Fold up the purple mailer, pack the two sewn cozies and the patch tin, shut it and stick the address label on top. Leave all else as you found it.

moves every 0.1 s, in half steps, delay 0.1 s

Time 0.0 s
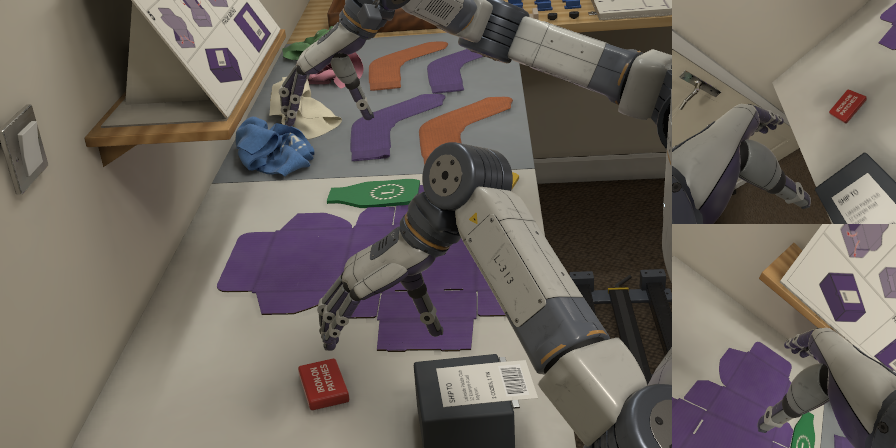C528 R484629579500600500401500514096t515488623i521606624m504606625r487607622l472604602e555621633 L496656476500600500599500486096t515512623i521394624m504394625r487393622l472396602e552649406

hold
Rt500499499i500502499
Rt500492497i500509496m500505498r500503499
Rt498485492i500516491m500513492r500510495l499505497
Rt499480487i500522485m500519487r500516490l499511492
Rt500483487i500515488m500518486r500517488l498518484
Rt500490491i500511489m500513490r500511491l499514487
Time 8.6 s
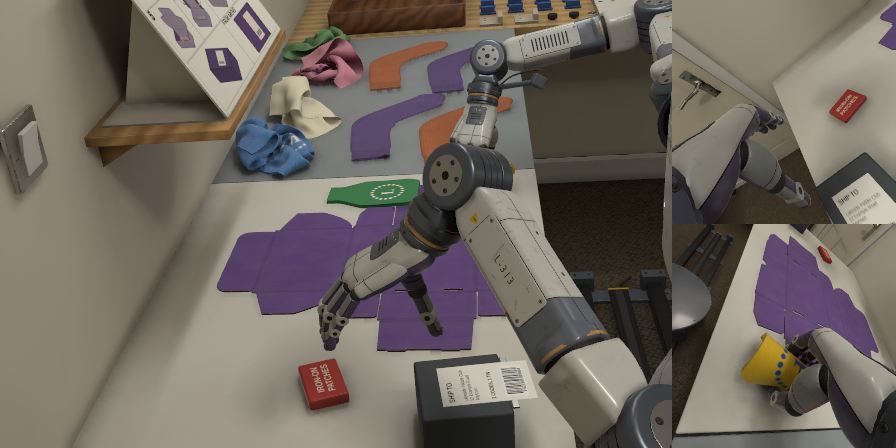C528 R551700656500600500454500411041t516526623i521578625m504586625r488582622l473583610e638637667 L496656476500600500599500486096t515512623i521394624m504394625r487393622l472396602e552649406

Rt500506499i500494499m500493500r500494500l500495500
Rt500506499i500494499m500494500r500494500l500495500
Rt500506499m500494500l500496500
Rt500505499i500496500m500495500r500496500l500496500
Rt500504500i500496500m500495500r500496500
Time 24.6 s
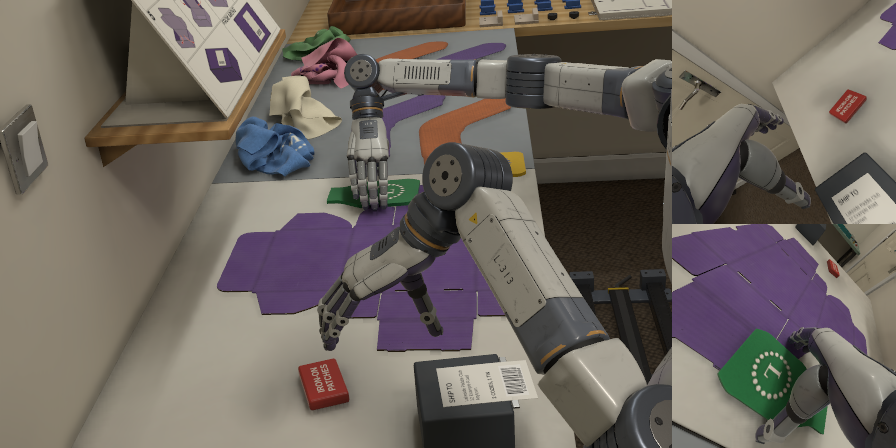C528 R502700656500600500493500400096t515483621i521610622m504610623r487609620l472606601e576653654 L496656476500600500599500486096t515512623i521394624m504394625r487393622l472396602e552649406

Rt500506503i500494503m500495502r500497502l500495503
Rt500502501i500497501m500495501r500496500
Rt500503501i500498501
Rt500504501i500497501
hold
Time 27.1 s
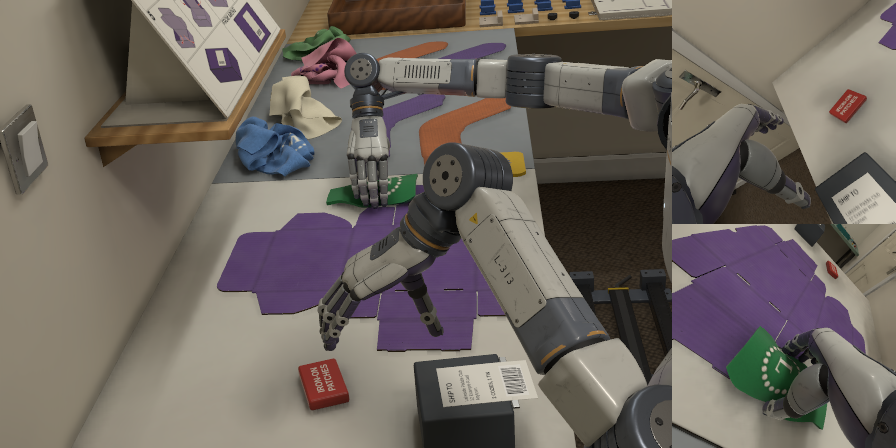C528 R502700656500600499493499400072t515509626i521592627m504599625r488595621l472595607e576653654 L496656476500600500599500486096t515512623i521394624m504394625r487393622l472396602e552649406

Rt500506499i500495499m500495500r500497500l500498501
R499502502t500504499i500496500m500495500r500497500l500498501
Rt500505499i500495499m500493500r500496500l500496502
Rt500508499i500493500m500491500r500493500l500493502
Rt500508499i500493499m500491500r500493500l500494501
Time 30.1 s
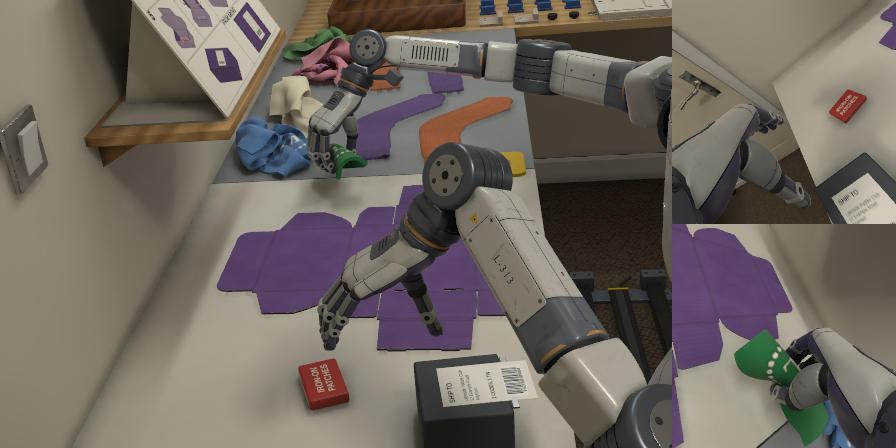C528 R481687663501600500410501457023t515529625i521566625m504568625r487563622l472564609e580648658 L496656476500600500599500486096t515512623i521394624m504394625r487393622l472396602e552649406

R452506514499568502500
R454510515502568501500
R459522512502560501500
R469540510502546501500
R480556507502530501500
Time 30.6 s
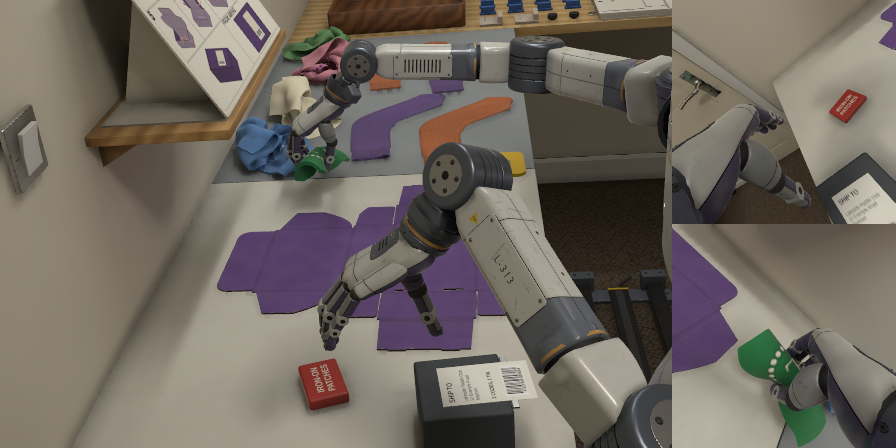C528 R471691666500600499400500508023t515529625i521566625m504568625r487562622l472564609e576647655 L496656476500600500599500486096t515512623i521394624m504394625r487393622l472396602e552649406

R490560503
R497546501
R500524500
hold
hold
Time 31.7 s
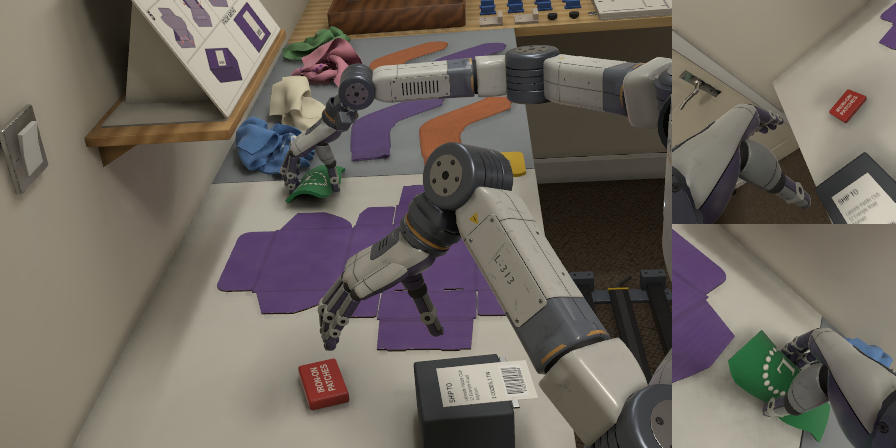C528 R470700666500600500401500514093t515493625i521601626m504601627r487597624l471597606e575650654 L496656476500600500599500486096t515512623i521394624m504394625r487393622l472396602e552649406

Rt501486495i500512495r500510497l501507496
Rt500495498
Rt500503502i500499501
Rt499507503i500496502
hold
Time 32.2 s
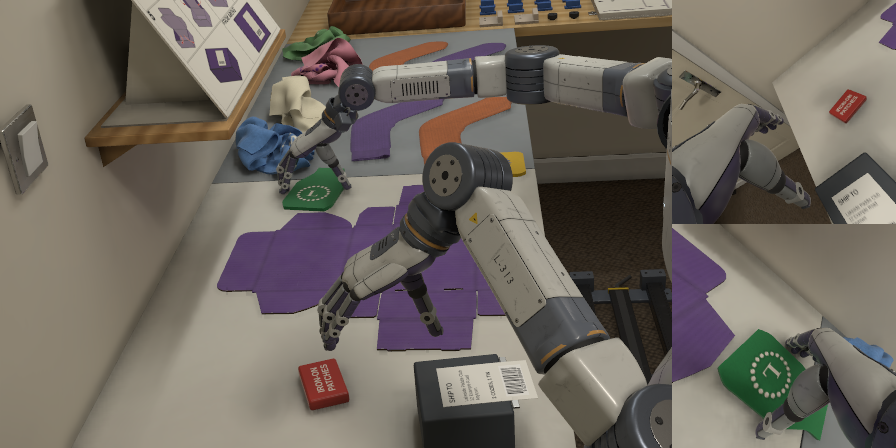C528 R470700667500600500401500514096t515485622i521608623m504606625r487607621l472601604e575650654 L496656476500600500599500486096t515512623i521394624m504394625r487393622l472396602e552649406

hold
hold
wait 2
Rt501501501
hold
hold
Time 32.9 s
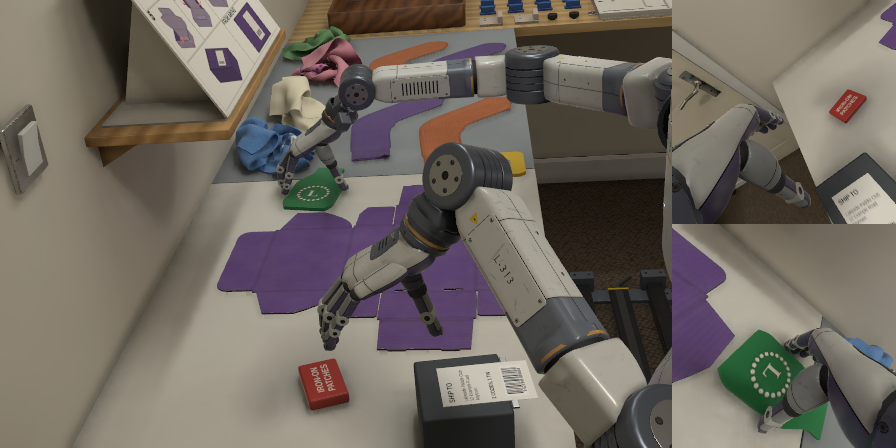C528 R470700667500600500401500514096t515488623i521605625m504606625r487607621l472601604e575650654 L496656476500600500599500486096t515512623i521394624m504394625r487393622l472396602e552649406

hold
hold
Rt500501501i500502500
hold
Rt499501501
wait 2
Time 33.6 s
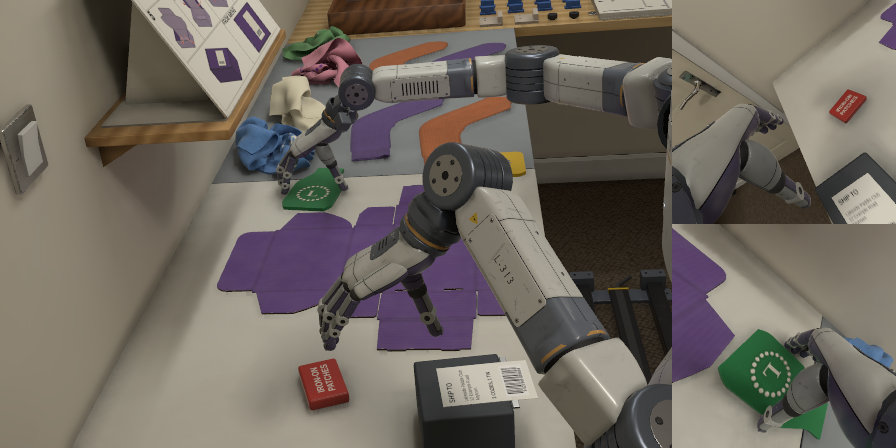C528 R470700667500600500401500514096t515489623i521606624m504606625r487607621l472601604e575650654 L496656476500600500599500486096t515512623i521394624m504394625r487393622l472396602e552649406

Rt500504501i500498501m500497500r500495500l500499500
Rt500509503i500495502m500495500r500492500l500497502
R500490500t500510503i500494502m500495500
R500472500t500506502i500496502r500495500
R500450500m500497500r500497500l500499501
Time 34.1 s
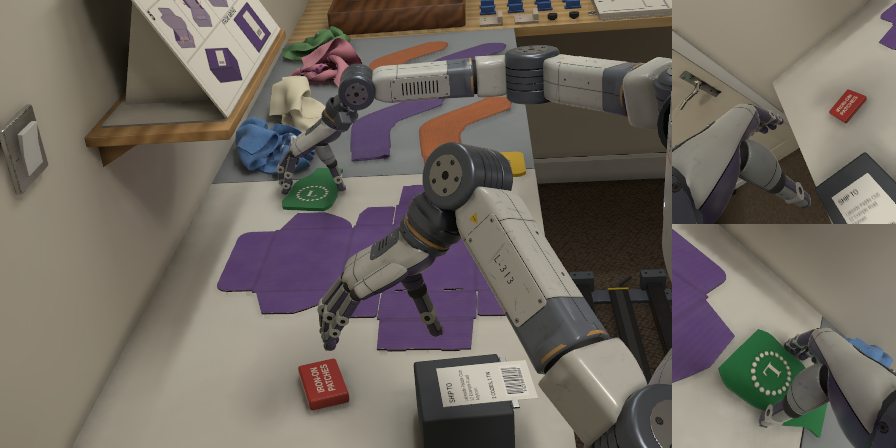C528 R470700666500600500401500514094t515494625i521603625m504602625r487600621l473598606e575650654 L496656476500600500599500486096t515512623i521394624m504394625r487393622l472396602e552649406

R500430500t500491498i500504499m500505500r500508500l499506497
R500426500
R500438500e496468500
R500462500e498480499
R500482500e500488500
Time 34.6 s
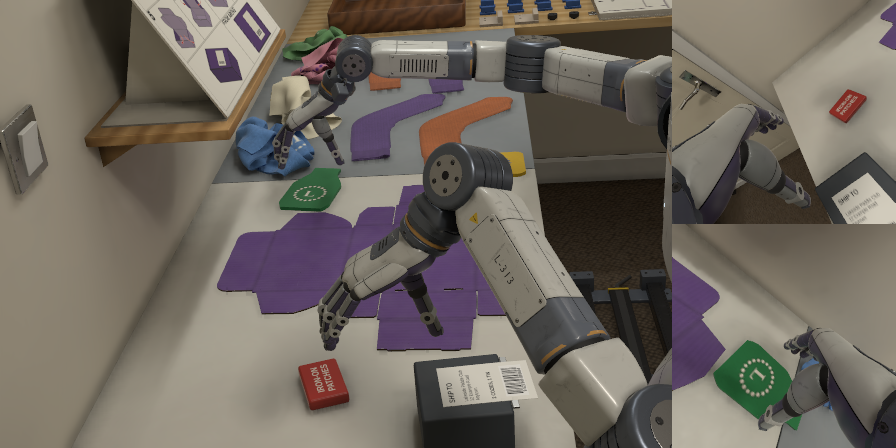C528 R470684666500600500401500514096t515489623i521604625m504606625r487607621l471604603e575643655 L496656476500600500599500486096t515512623i521394624m504394625r487393622l472396602e552649406

Re498500499
hold
hold
R519496477500498500500
R540490451500494500500
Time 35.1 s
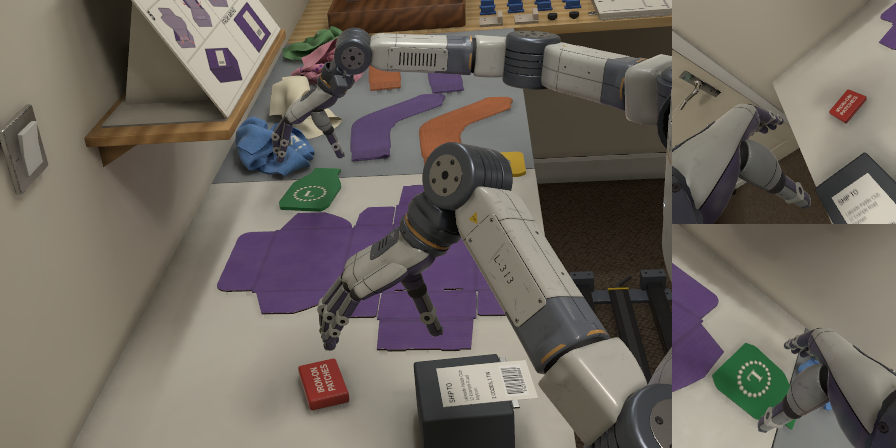C528 R470683666500600500401500514096t515488623i521604625m504606625r487607621l471604602e575643655 L496656476500600500599500486096t515512623i521394624m504394625r487393622l472396602e552649406

R566482422500492500500
R582478403498488499500
R590476391498488499500
R591476389498488499500e567486527
R591476389498486499500
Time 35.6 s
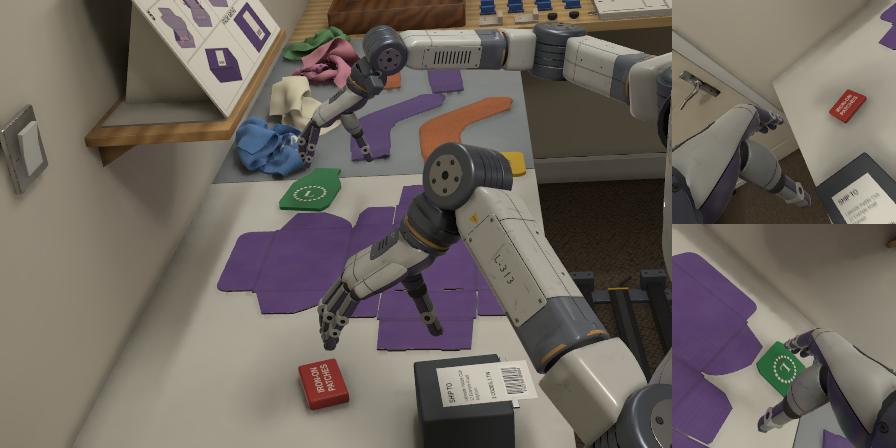C528 R488678645500600500400499506096t515488623i521604625m504606625r487607621l471604602e593642664 L496656476500600500599500486096t515512623i521394624m504394625r487393622l472396602e552649406

R591476389498486499500
R591476389499486497500
R588476390499488497500
R588476390499488497500
R588476392498488499500
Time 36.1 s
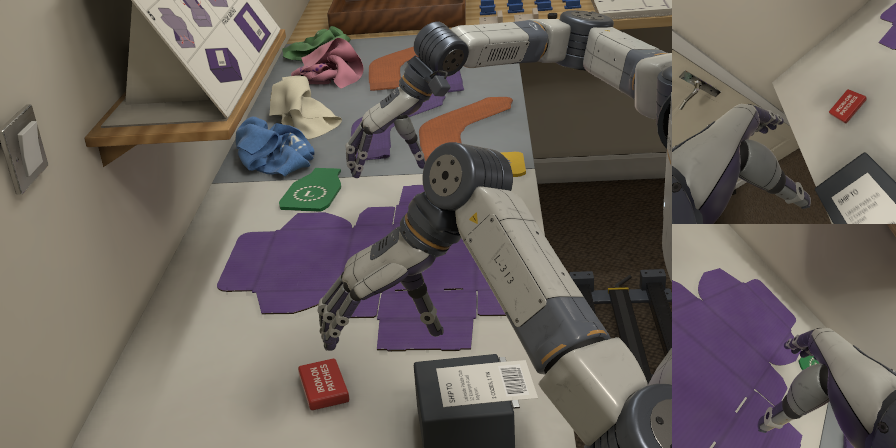C528 R510672618499600500400500495096t515488623i521604625m504606625r487607621l471604602e602640666 L496656476500600500599500486096t515512623i521394624m504394625r487393622l472396602e552649406

R575480409498488499500
R558484432499490497500
R532492461
hold
R501500498500500500500
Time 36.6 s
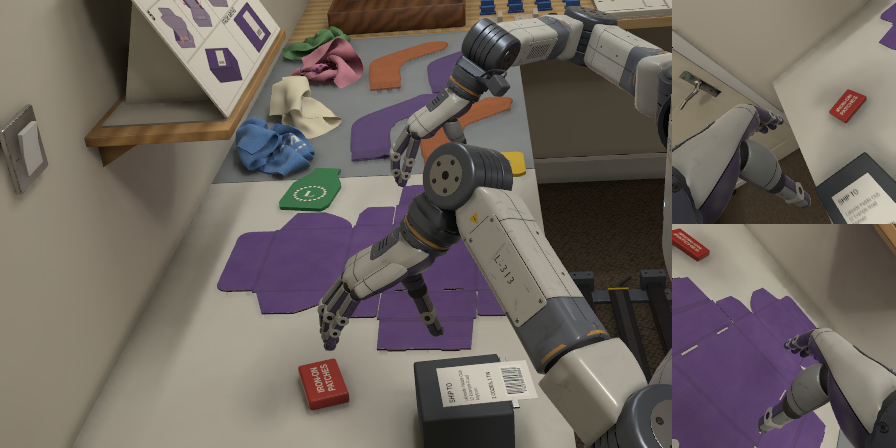C528 R525669600500600500401500487096t515488623i521604625m504606625r487607621l471604602e601639666 L496656476500600500599500486096t515512623i521394624m504394625r487393622l472396602e552649406

hold
hold
hold
R500496500e501488498 L500496500
R500482500e500476500 L500484500e500484500
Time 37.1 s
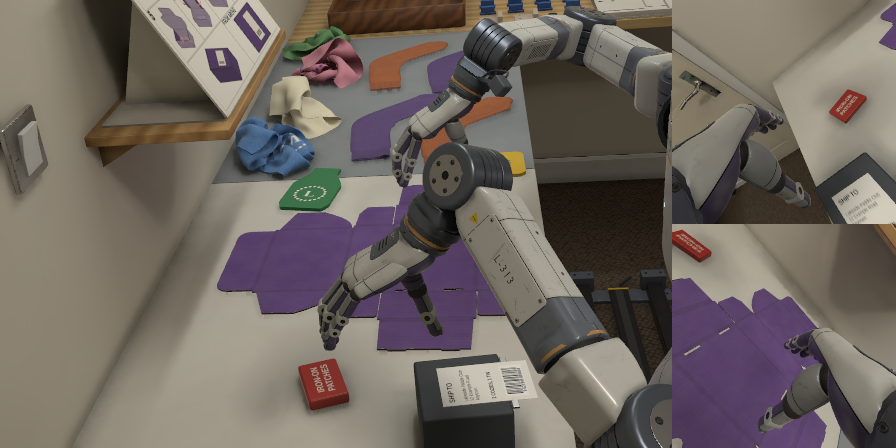C528 R525668600500600500401500487096t515488623i521604625m504606625r487607621l471604602e602639666 L496656476500600500599500486096t515512623i521394624m504394625r487393622l472396602e552648406

R500464500e500462500 L500466500e500466500
R500450500e498452499 L500450500e500452500
R500444500e498448499 L500442500e497446501
R500444500e498450499 L500444500e497450503
R500450500e498452499 L500450500e499452502
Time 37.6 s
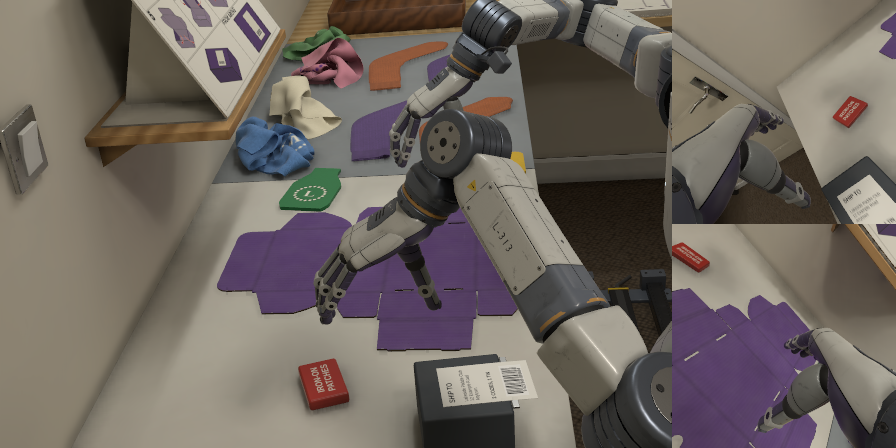C528 R525657600500600500401500488096t515488623i521604625m504606625r487607621l471604602e601628666 L496644476500600500599500486096t515512623i521394624m504394625r487393622l472396602e551638407

R500462500e502454501 L500462500e503456497
R500478500e502468501 L500478500e503470497
hold
hold
hold
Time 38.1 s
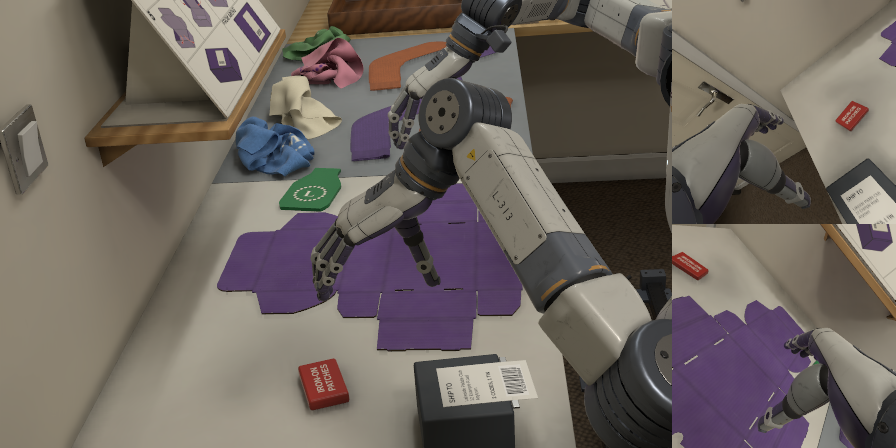C528 R525652600500600500401500488096t515488623i521604625m504606625r487607621l471604602e602621666 L496639476500600500599500486096t515512623i521394624m504394625r487393622l472396602e552632406

hold
hold
B500500498
B500500490
B500500477
B500500462
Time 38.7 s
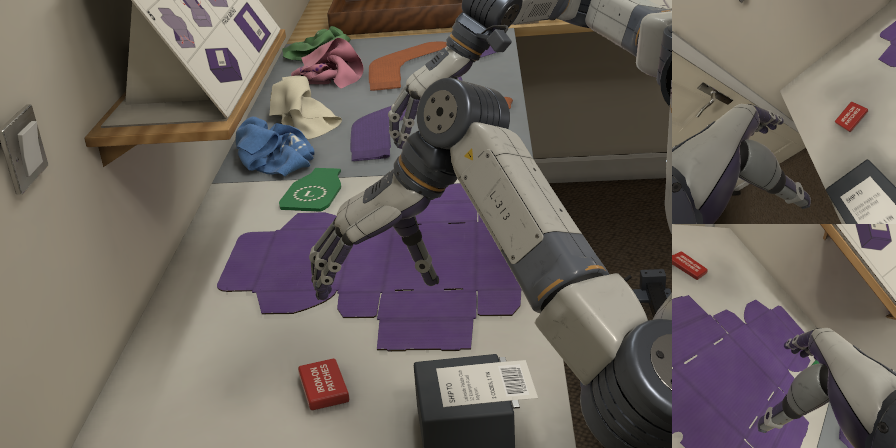C528 R526651601500600500401500489096t515488623i521604625m504606625r487607621l471604602e603621666 L496639477500600500599500485096t515512623i521394624m504394625r487393622l472396602e550632407

B500500449
B500500439
B500500431
B500500427
B500500427
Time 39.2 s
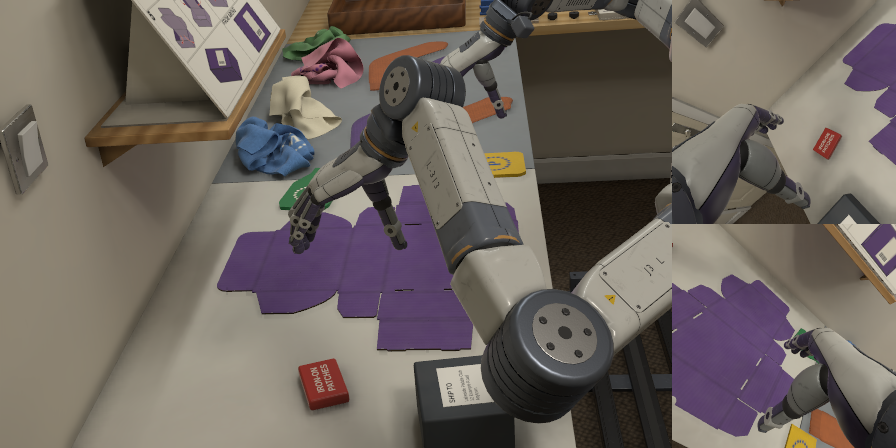C528 R545651623500600500401500511096t515488623i521604625m504606625r487607621l471604602e639621669 L488639508500600500593500464096t515512623i521394624m504394625r487393622l472396602e524632431

B500500428
B500500434
B500500441
B500500454
B500500466
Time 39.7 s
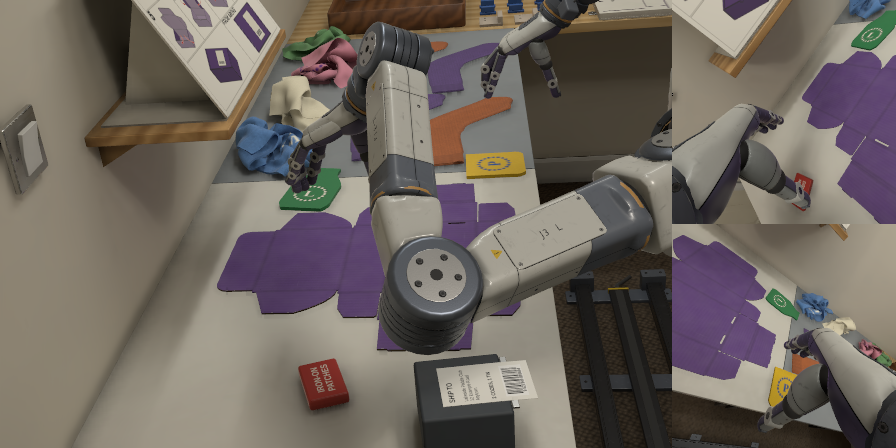C528 R572651641500600500406500535096t515488623i521604625m504606625r487607621l471604602e672621663 L489639544500600500581500442096t515512623i521394624m504394625r487393622l472396602e505632458

B500500481
hold
hold
hold
hold
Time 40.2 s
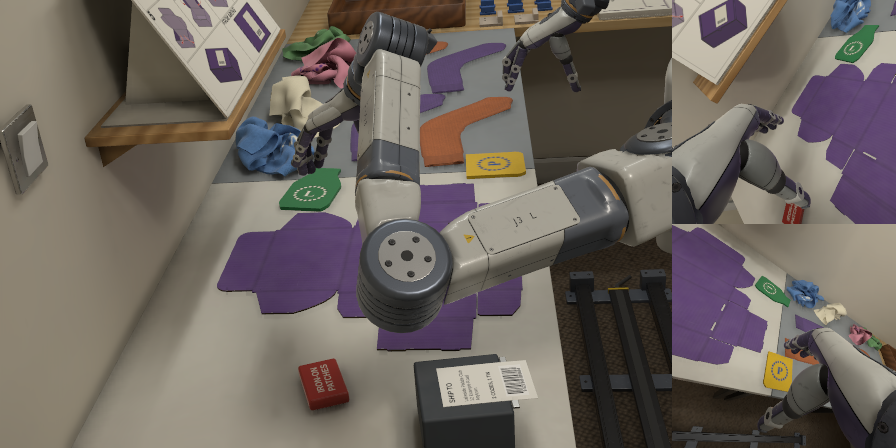C528 R577651643500600500408500539096t515488623i521604625m504606625r487607621l471604602e676621662 L489639550500600500579500438096t515512623i521394624m504394625r487393622l472396602e503632462

hold
hold
Ri499501500m500495500r500499500
Ri497501499m500471496r500482501l501495503
Ri496501499m501446476r501449489l503469506
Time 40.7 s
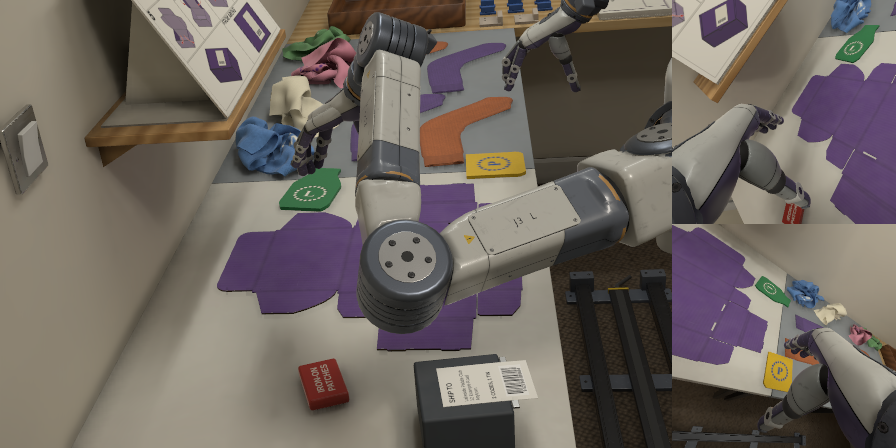C528 R577651643500600500408500539096t515488623i520605624m504603625r487606621l471604602e677621662 L489639550500600500579500438096t515512623i521394624m504394625r487393622l472396602e503632462

Ri495501499m502447457r502436459l507440489
Rm501468455r503453449l507441461
Rm501489472r501482460l504466454
Rl501493468
Rm500499496r500500496l500501490
